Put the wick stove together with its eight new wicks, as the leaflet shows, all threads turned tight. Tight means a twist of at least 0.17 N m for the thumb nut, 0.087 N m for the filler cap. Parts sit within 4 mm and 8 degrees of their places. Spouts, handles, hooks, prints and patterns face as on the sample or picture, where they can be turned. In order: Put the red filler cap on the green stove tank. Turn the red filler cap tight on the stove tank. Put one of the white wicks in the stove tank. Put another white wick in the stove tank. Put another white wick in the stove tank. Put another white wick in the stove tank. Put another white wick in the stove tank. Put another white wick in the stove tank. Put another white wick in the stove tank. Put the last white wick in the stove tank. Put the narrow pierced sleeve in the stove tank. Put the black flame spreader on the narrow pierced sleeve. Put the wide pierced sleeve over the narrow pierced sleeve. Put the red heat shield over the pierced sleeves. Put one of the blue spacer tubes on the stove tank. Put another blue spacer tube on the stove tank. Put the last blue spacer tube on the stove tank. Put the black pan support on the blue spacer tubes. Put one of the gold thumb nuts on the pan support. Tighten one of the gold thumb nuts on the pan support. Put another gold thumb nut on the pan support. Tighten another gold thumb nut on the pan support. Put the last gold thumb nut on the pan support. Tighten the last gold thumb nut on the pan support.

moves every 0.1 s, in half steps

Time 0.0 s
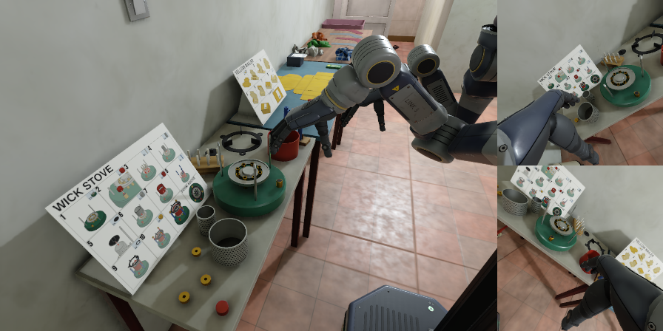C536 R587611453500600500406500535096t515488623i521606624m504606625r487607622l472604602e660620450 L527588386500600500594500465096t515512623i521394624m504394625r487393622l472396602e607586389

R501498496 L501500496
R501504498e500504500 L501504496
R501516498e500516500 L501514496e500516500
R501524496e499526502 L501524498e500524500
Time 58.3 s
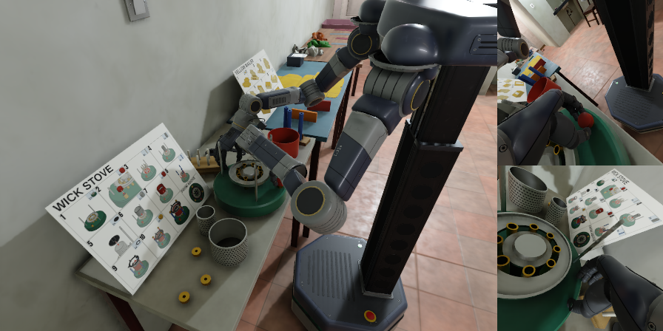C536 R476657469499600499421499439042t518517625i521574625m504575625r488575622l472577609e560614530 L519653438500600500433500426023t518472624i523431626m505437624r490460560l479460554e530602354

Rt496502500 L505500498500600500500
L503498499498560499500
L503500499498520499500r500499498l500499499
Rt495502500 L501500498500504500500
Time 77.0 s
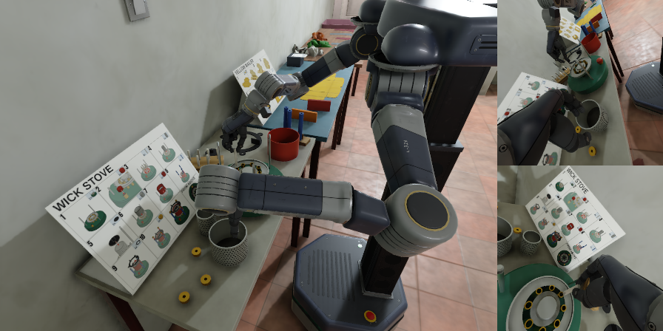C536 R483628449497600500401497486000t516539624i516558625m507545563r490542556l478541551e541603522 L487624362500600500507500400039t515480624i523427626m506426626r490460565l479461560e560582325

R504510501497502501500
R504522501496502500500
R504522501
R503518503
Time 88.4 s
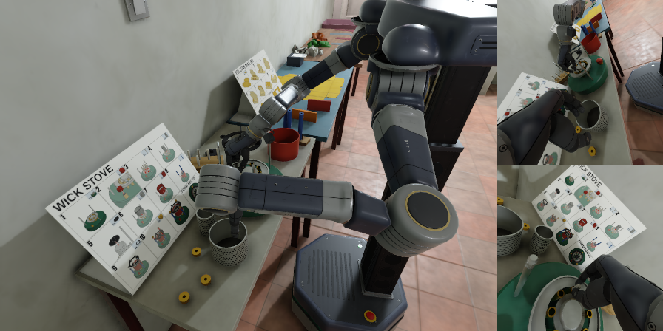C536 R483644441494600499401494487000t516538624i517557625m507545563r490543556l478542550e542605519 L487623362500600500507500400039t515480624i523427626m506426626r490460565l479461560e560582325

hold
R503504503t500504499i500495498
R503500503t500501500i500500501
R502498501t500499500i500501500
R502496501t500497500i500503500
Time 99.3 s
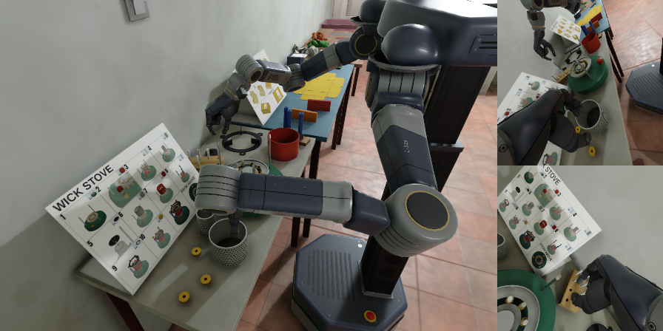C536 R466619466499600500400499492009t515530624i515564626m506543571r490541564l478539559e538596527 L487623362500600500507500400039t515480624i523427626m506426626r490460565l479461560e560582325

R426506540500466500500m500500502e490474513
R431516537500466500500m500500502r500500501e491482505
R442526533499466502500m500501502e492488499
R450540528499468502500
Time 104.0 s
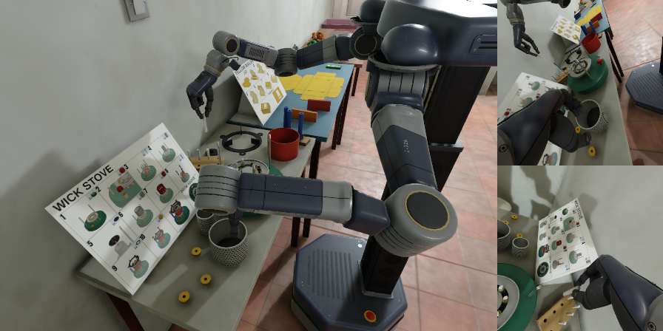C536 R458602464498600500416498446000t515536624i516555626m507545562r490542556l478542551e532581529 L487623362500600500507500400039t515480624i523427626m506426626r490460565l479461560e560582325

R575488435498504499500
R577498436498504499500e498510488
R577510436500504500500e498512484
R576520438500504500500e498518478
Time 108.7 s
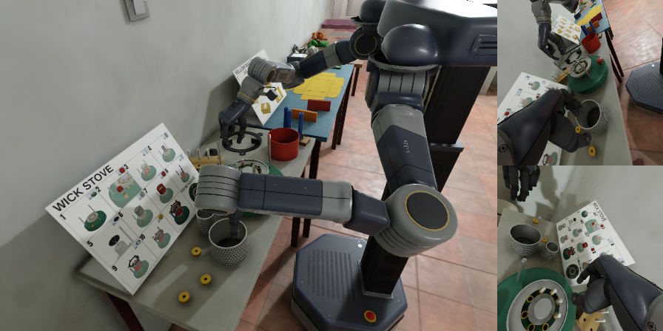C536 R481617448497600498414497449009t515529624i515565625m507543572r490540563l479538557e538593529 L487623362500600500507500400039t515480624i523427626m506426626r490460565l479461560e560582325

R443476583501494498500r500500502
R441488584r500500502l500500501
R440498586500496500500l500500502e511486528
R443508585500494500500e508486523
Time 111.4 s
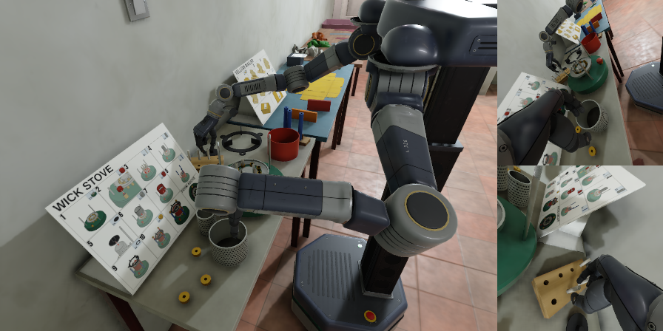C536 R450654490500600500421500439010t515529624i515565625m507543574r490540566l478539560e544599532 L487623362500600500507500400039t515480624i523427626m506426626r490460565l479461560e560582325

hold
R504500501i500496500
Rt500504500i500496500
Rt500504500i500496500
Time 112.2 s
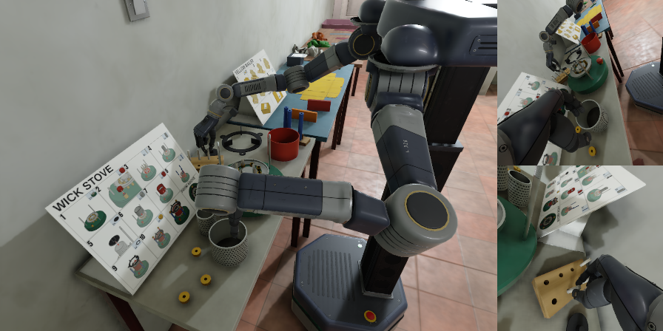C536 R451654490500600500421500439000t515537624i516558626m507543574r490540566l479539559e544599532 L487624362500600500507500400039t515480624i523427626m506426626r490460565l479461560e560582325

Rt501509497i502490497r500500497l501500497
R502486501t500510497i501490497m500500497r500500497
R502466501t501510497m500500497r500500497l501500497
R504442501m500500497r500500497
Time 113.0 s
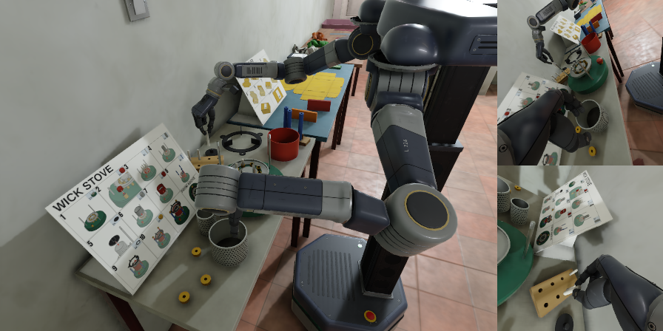C536 R453629488499600500421500439000t515538624i517556625m507544566r491540558l479539553e542592537 L487623362500600500507500400039t515480624i523427626m506426626r490460565l479461560e560582325

R547418467497500501500e503484519
R563434456t502511497m500501498r499501499l500501499e509492516
R574454448e510500513
R579474443m500501498r500501499l500501499
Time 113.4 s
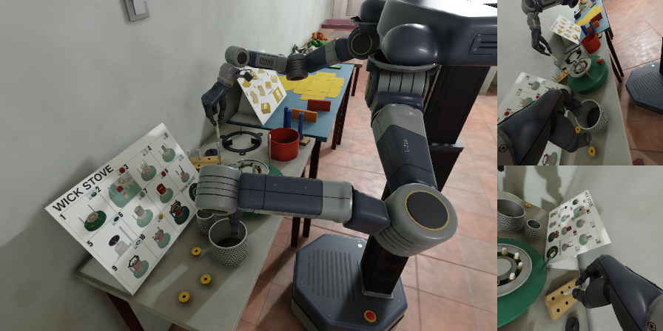C536 R467617478498600499421498439000t515538624i516557625m507545564r490541557l479540552e545590541 L487624362500600500507500400039t515480624i523427626m506426626r490460565l479461560e560582325

R582490440
R583498438
R584506441r499501499l500501499
R581520442499500502500e512524492
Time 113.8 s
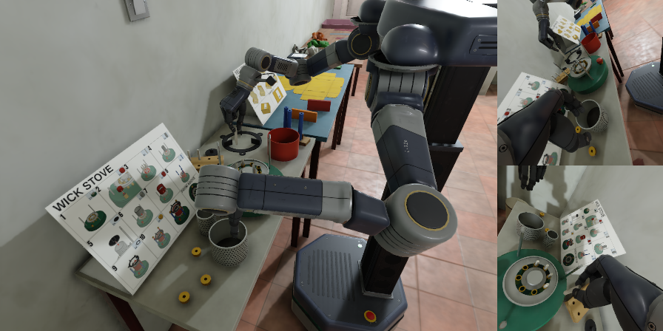C536 R485617464498600499421498439000t515538624i516557625m507545563r490542556l478541551e547595540 L487624362500600500507500400039t515480624i523427626m506426626r490460565l479461560e560582325

R576534444
R559542459498498499500
R535546477
R516536491
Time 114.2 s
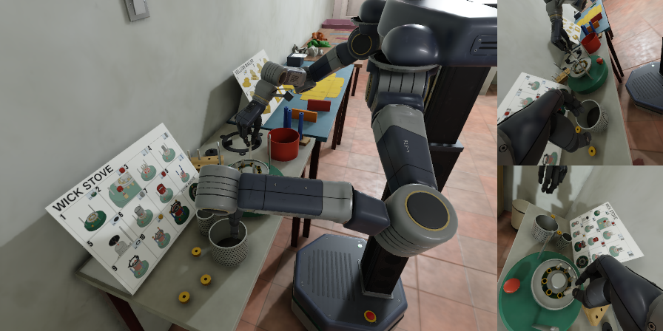C536 R496627455498600498421498439000t515538624i516557625m507545563r490542556l478542551e551602538 L487623362500600500507500400039t515480624i523427626m506426626r490460565l479461560e560582325

hold
R502502501
hold
hold
hold
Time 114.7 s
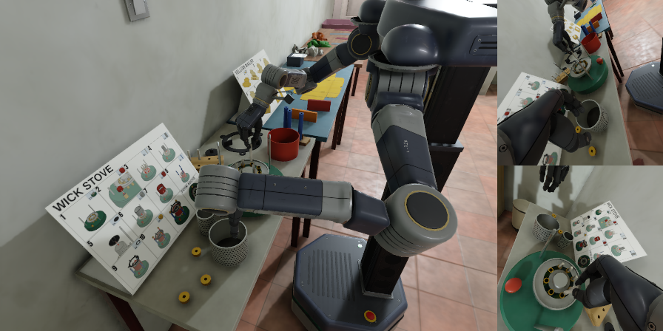C536 R496628455498600498421498439000t515538624i516557625m507545563r490542556l478542551e552604538 L487624362500600500507500400039t515480624i523427626m506426626r490460565l479461560e560582325

R501512503501500498500
R500524504503500497500
R503524503
R504518501
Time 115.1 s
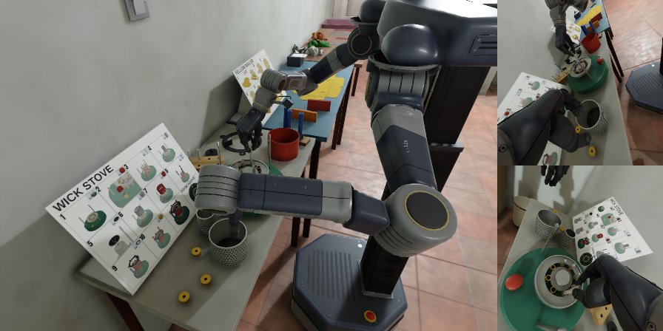C536 R496632456500600500421500439000t515538624i516557625m507545563r490542556l478542551e553605537 L487624362500600500507500400039t515480624i523427626m506426626r490460565l479461560e560582325

hold
hold
hold
R502512501
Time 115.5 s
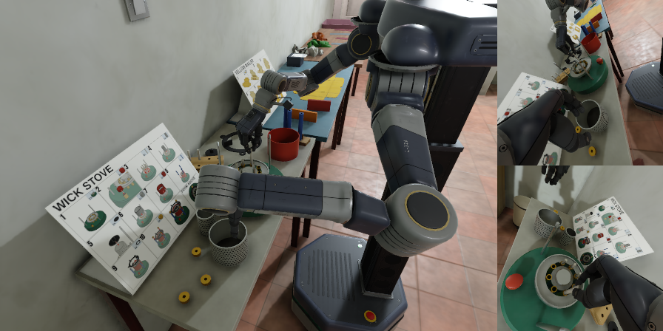C536 R496633456499600500421500439000t515538624i516557625m507545563r490542556l478542551e554605537 L487623362500600500507500400039t515480624i523427626m506426626r490460565l479461560e560582325

R502524501
R501530503e511508500
R503530503e510506502
R504530501
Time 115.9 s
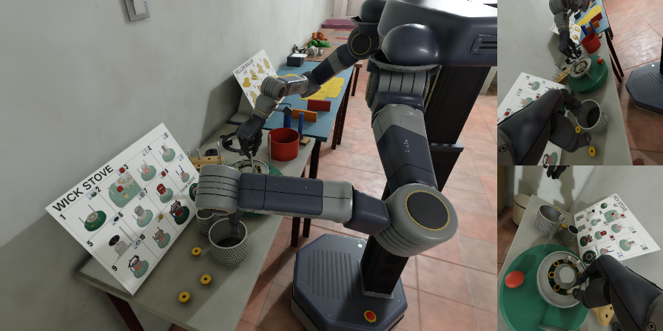C536 R496639456500600500421500439000t515538624i517557625m507545563r490542556l478542551e556607537 L487623362500600500507500400039t515480624i523427626m506426626r490460565l479461560e560582325

R502532501
R501530503
R501526503
R502518501
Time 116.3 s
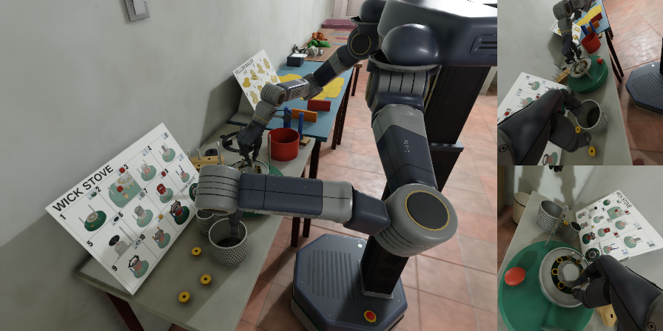C536 R496644455499600500421499439000t515538624i517556625m507545563r490542556l478542551e558609536 L487623362500600500507500400039t515480624i523427626m506426626r490460565l479461560e560582325

hold
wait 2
R501504503t501505498i500495498
R503500503t500501500i500501500
R501498503t500499500i500501500
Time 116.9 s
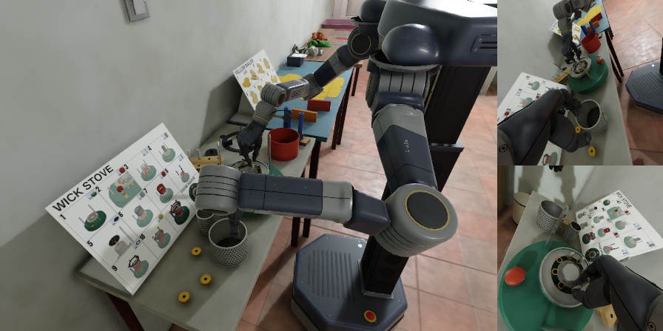C536 R496644456500600500421500438000t515537624i516558625m507545563r490542556l478542551e558609536 L487624362500600500507500400039t515480624i523427626m506426626r490460565l479461560e559582325

R501494503t500497500i500502500
R502478501t500496500i500503500
R499456502t500493500i499506500m500500502r500499502l500499501
R487438512t500495500i499504500m500497504r501497503l501497503
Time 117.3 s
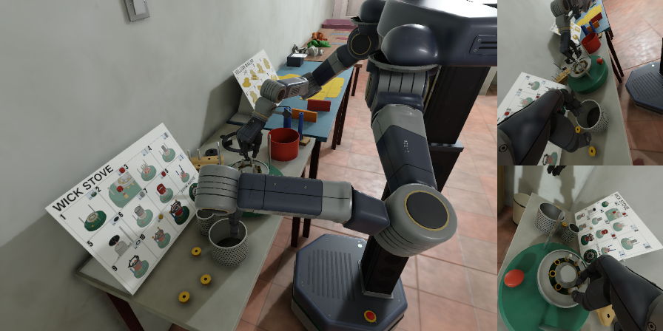C536 R496640456500600500421500439004t515534624i516560625m507545563r490542556l478542551e556608537 L487624362500600500507500400039t515480624i523427626m506426626r490460565l479461560e560582325

R467430524m500500505r500499506l500499504e463456513
R447440537m500498505r500499504l501499503e464452516
R430456546m499500507r500500503l501500505e470460512
R422472551r500500502e474466505
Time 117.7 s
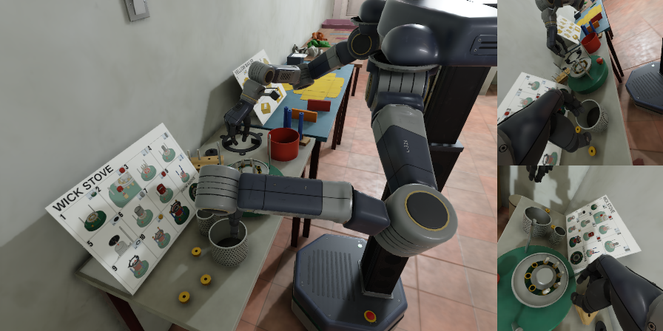C536 R484626463500600500421500439008t515530624i515564625m507543570r490540562l479539556e549598539 L487624362500600500507500400039t515480624i523427626m506426626r490460565l479461560e560582325

R418484554r500500502l500500504e478470502
R418492554m500501502r500500502l500500502e477474497
R417498553r500500502e475476492
R418506554r500500502e474478485
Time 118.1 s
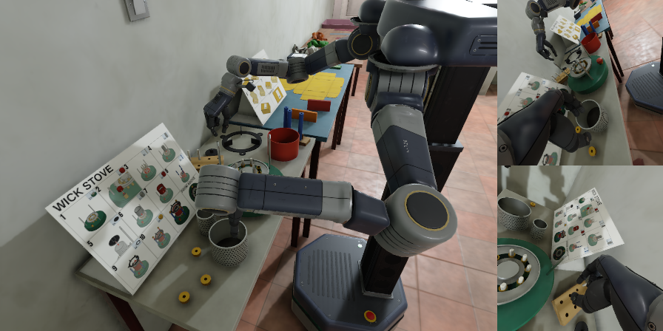C536 R467624473500600500421500438009t515530624i515564625m506543574r490540564l479539559e544592539 L487624362500600500507500400039t515480624i523427626m506426626r490460565l479461560e560582325

R419514552e473478481
R422526551
R430540547
R441560539
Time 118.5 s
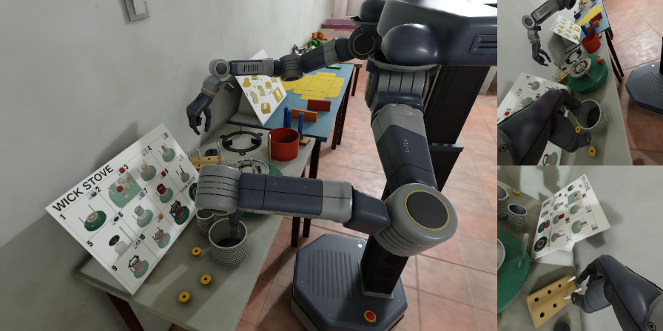C536 R447630486500600500421500438009t515530624i515564625m506544574r490540566l479539560e537588533 L487624362500600500507500400039t515480624i523427626m506426626r490460565l479461560e560582325

R456572530
R478568517
R494552509
R501526503
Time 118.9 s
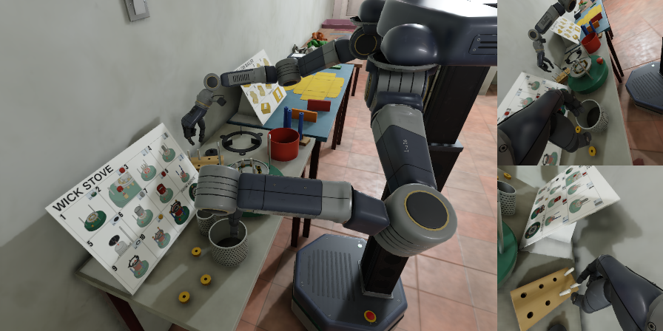C536 R440644490500600500421500438009t515530624i515564625m506544574r490540566l479539560e535591527 L487624362500600500507500400039t515480624i523427626m506426626r490460565l479461560e560582325

R504508501
R504500501500502500500
hold
hold
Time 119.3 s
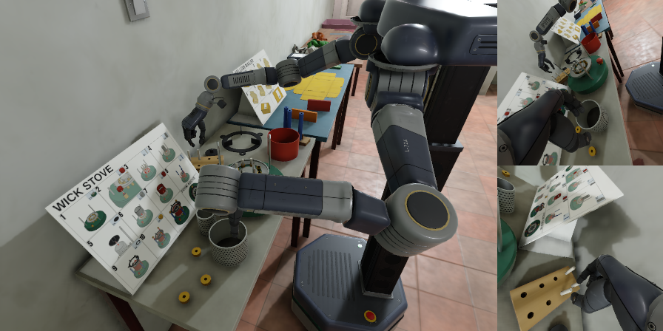C536 R440645490500600500421500439009t515530624i515564625m506544574r490540566l479539560e535591526 L487623362500600500507500400039t515480624i523427626m506426626r490460565l479461560e560582325

R504518501
R504536500
R504540500
R504532501
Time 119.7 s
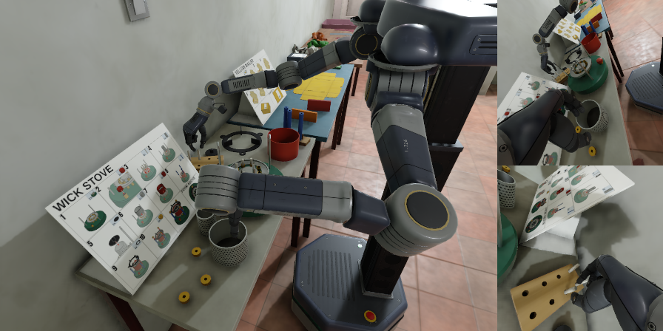C536 R441652490500600500421500439009t515530624i515564625m506544574r490540566l479539560e535593524 L487623362500600500507500400039t515480624i523427626m506426626r490460565l479461560e560582325

R504518501
hold
hold
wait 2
Rt500504500i500497500
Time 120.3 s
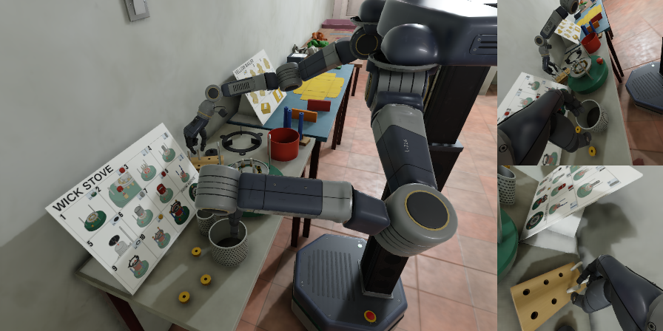C536 R441654490500600500421500439009t515530624i515564625m506544574r490540566l479539560e535594523 L487623362500600500507500400039t515480624i523427626m506426626r490460565l479461560e560582325

Rt500505500i500496500
Rt500505500i500496500
Rt500504500i501496500
Rt500504500i501496500
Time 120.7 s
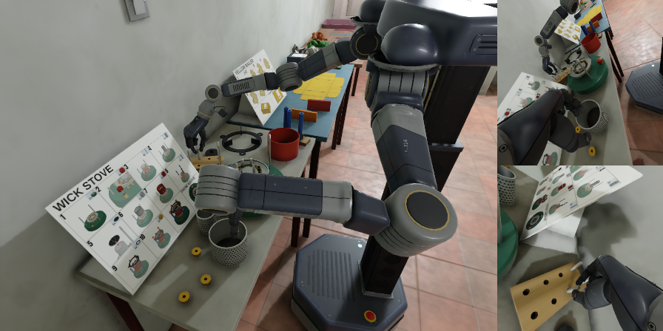C536 R441654490500600500421500439001t515536624i516559625m506544574r490540566l479539560e535594523 L487624362500600500507500400039t515480624i523427626m506426626r490460565l479461560e560582325

Rt500504500i501496500
Rt500501500i500499500
R504500501t500505498i500495498m500500499r500500499l500500499
Rt501509496i501491496m500500497r500500497l500500497
Rt501511496i502490496l501500497
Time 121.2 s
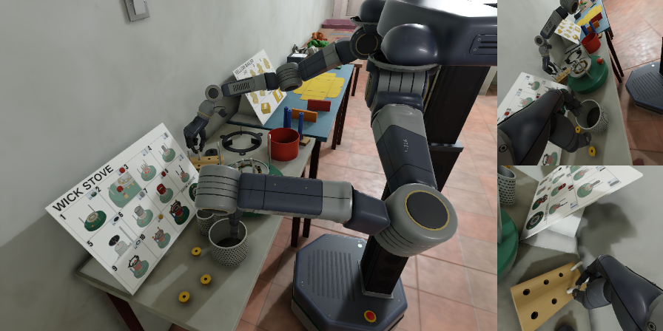C536 R441654490500600500421500439000t515537624i516557625m506544572r490540564l478539558e535594523 L487624362500600500507500400039t515480624i523427626m506426626r490460565l479461560e560582325

R502494501m500500497r500500497
R504476501m500500497r500500497l501501498
R504454501m500500497l500500498e497482518
R506432500500504500500m500500497r500500497l500500498e498476527
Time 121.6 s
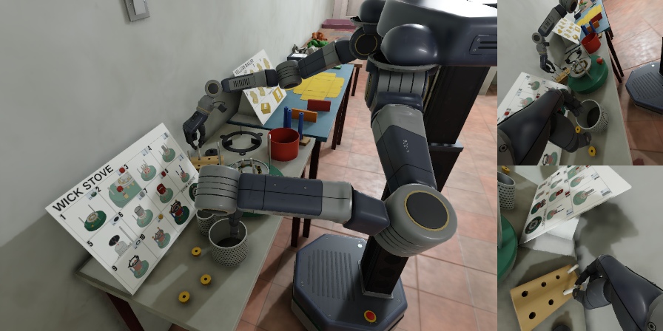C536 R441649490500600500421500439000t515538624i517557625m506544569r490540561l479540555e535592526 L487624362500600500507500400039t515480624i523427626m506426626r490460565l479461560e560582325

R510416497500508500500m500500497l500500498e502476529
R521408491500512500500m500500497r500501497l500501498e506478533
R535408482500514500500e510480534
R552416471500516500500m500500497l500501498e515486534
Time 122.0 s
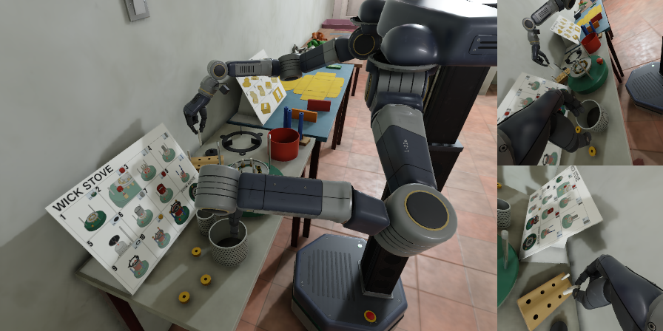C536 R446627486499600500415499447000t515538624i517557625m506544565r490541558l478541553e537588534 L487623362500600500507500400039t515480624i523427626m506426626r490460565l479461560e560582325

R564428463498518499500e516492530
R576448455498518499500m500501498r500501499e516500524
R583464449498518499500e516508515
R588478447500518500500e512512507
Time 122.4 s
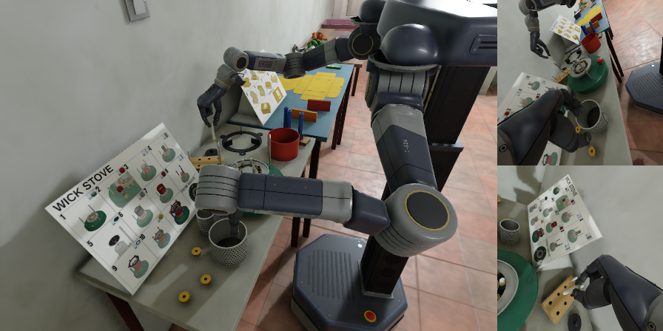C536 R463617476498600500408498460000t515538624i517557625m506545563r490541557l478541551e541588539 L487623362500600500507500400039t515480624i523427626m506426626r490460565l479461560e560582325

R590488445500516500500t502510497r499501499l500501499e509516499
R591498444498516499500e506518491
R590502445498516499500e500518485
R590508445500518500500e494520476
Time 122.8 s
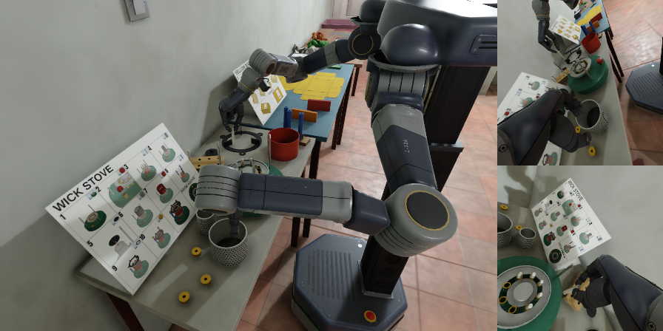C536 R483617463498600500404498472000t516538624i517557625m506545563r490542556l478542551e543592538 L487624362500600500507500400039t515480624i523427626m506426626r490460565l479461560e560582325

R589514445500518500500e492522467
R585526448498516499500e493526463
R577538453498514499500e498530462
R553544469500512500500e505528472
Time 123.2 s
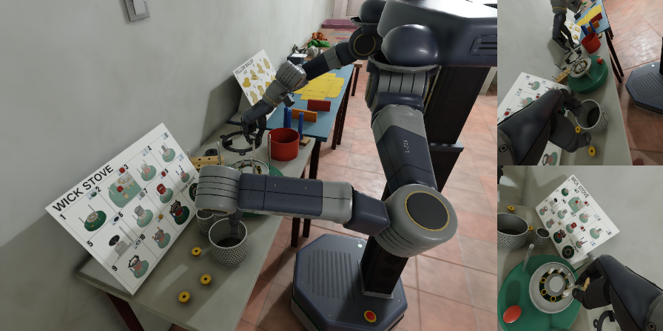C536 R500623452497600499401497484000t516538624i517557625m506545563r490542556l478542551e542598531 L487623362500600500507500400039t515480624i523427626m506426626r490460565l479461560e560582325

R527542485500508500500
R512526496
hold
hold
hold
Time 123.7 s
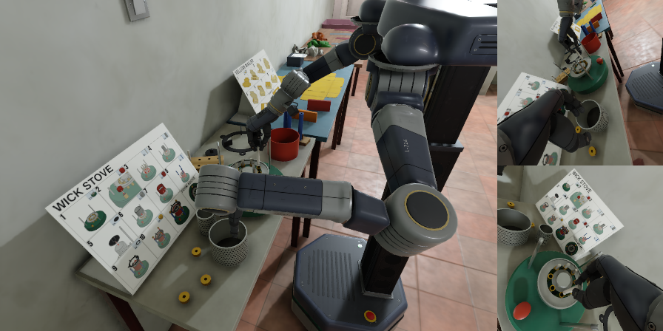C536 R502628451497600499401497487000t516538624i517557625m506545563r490542556l478542551e544601529 L487623362500600500507500400039t515480624i523427626m506426626r490460565l479461560e560582325

R504508501501500498500
R508518501501500496500
R506516500
R504510501
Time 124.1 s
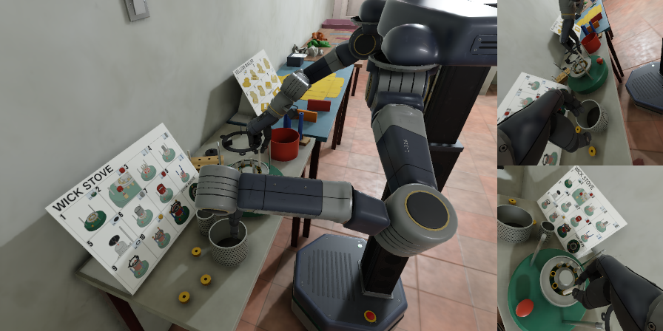C536 R503631450499600500401499487000t516538624i517557625m506545563r490542556l478542551e544602529 L487624362500600500507500400039t515480624i523427626m506426626r490460565l479461560e560582325

R501512503
R501516503
R504514501
R506512502501500498500
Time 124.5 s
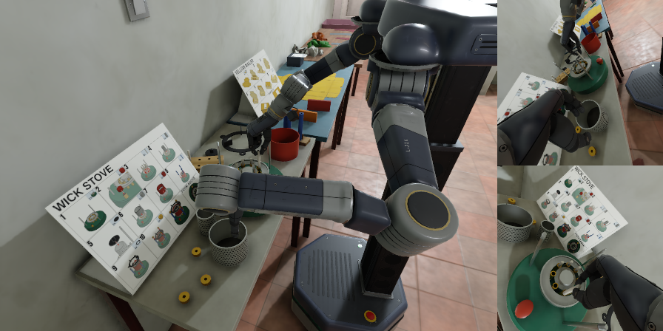C536 R502632451498600500401498487000t515538624i517557625m506545563r490542556l478542551e545603529 L487623362500600500507500400039t515480624i523427626m506426626r490460565l479461560e560582325

R504512501
hold
R504508501
R506490502
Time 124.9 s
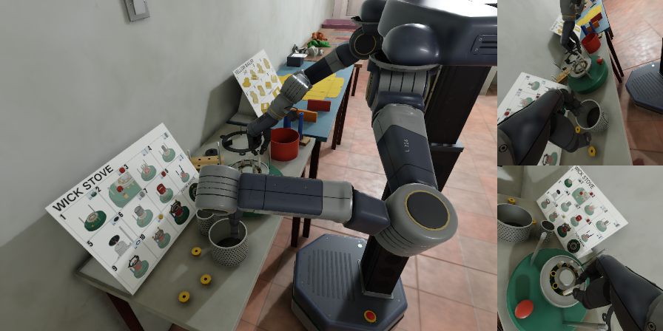C536 R502632451498600500401498487000t515538624i517557625m506545563r490542556l478542551e545603529 L487624362500600500507500400039t515480624i523427626m506426626r490460565l479461560e559582325

R504472501e484484498
R502474501
R504488501
hold
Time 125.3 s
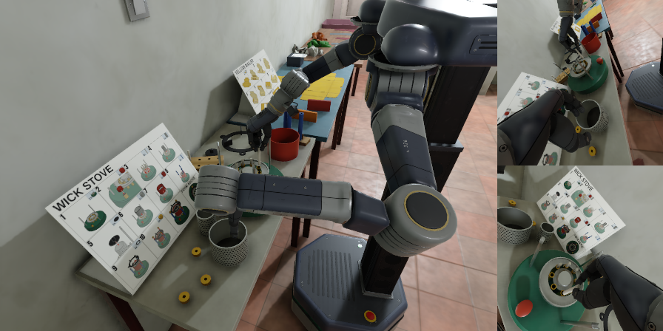C536 R503628450499600500401499487000t516538624i517557625m506545563r490542556l478542551e543601528 L487624362500600500507500400039t515480624i523427626m506426626r490460565l479461560e560582325

hold
hold
hold
R499506504499500502500
R499512504498500506500
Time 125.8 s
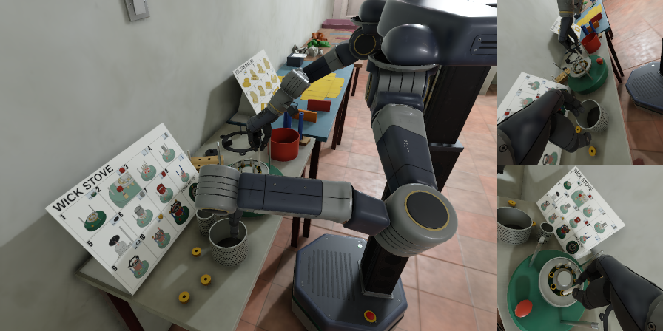C536 R502629451499600500401499487000t516538624i517557625m506545563r490542556l478542551e544601529 L487624362500600500507500400039t515480624i523427626m506426626r490460565l479461560e560582325

R500510504
R503508503
R504512501
R502516501
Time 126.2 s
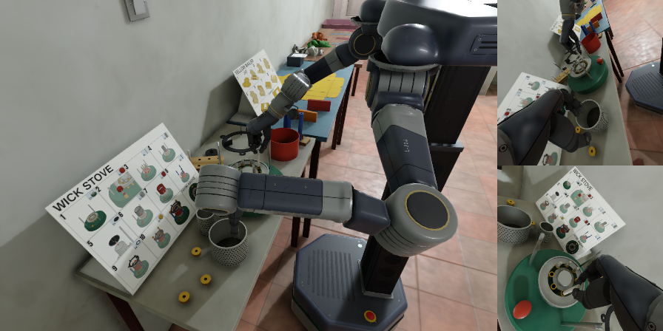C536 R502631451497600499401497487000t516538624i517557625m506545563r490542556l478542551e546603530 L487623362500600500507500400039t515480624i523427626m506426626r490460565l479461560e560582325

R502512501
hold
hold
hold
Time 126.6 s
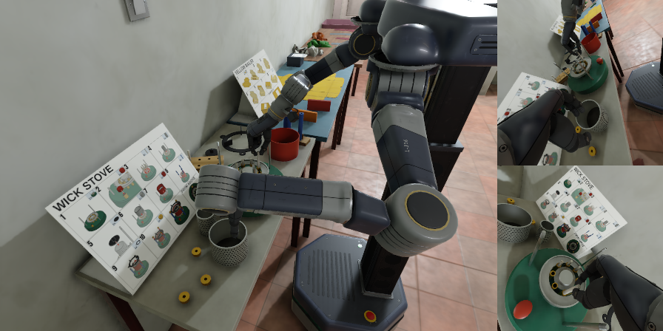C536 R502633451497600499401497487000t516538624i517557625m506545563r490542556l478542551e546604530 L487623362500600500507500400039t515480624i523427626m506426626r490460565l479461560e560582325

R502512501
R502522501
R503528503
R503530503
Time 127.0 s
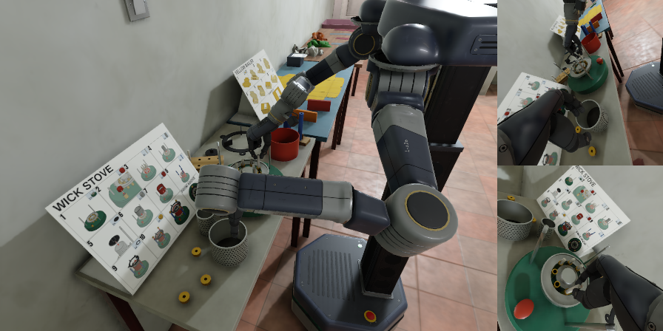C536 R502637451497600499401497487000t516538624i517557625m506545563r490542556l478542551e548605530 L487623362500600500507500400039t515480624i523427626m506426626r490460565l479461560e560582325

R501530503
R502530501e507506503
R504530501e507504503
R503528503
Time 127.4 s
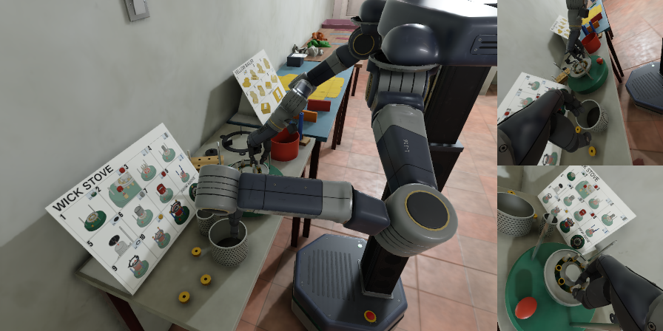C536 R502643451497600499401497487000t516538624i517557625m506545563r490542556l478542551e550607531 L487623362500600500507500400039t515480624i523427626m506426626r490460565l479461560e560582325

R501518503
hold
hold
hold
R503502503t501505499i500495499
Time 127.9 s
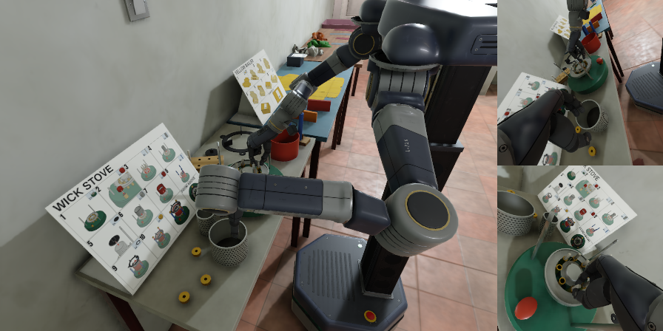C536 R502644451496600499401496487000t516538624i517557625m506545563r490542556l478542551e551607531 L487624362500600500507500400039t515480624i523427626m506426626r490460565l479461560e559582325

R503500503t500501500i500500501
R502500501t500498500i500501500
R502496501t500497499i500502499
R503476503t500496500i500503499
